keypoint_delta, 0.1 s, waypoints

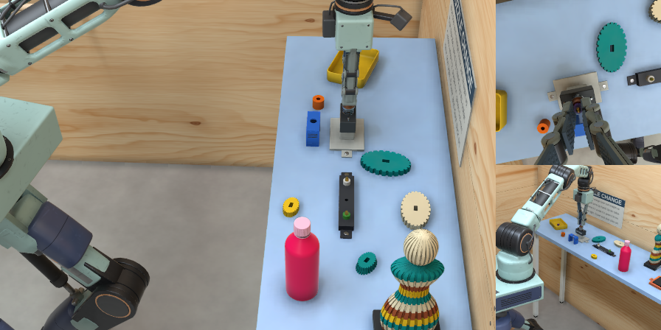R 143 901 1114, 0 100 -1, -4 -1 -100, 11. Base. Camera 1723, -3 69 72, 100 5 0

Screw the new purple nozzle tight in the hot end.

R501500498511500492485500508 B500500500
